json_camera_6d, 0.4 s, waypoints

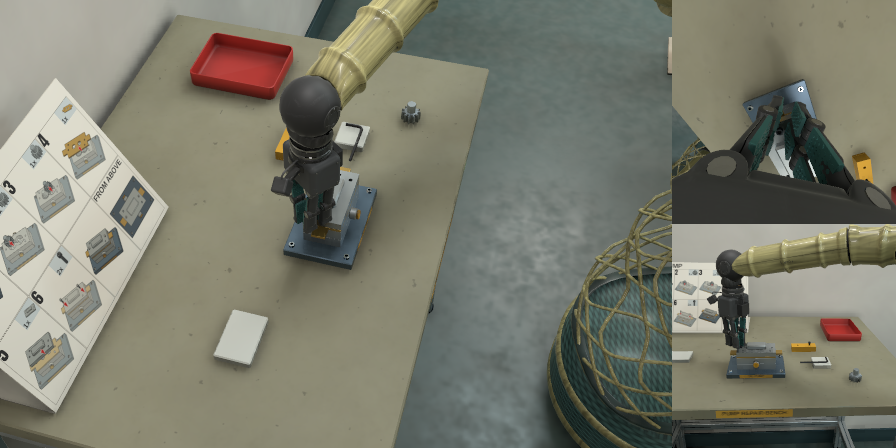R -38 -17 1376, 0 65 76, -59 -61 52, 14. Camera 1132, 0 -65 -76
{"arm": {"position": [-0.038, -0.017, 1.376], "rotation": [-0.805, 0.448, -0.388, -0.593, -0.614, 0.522], "gripper": 0.014}}

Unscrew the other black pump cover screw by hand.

{"arm": {"position": [-0.030, -0.013, 1.372], "rotation": [-0.461, 0.672, -0.580, -0.887, -0.356, 0.293], "gripper": 0.000}}
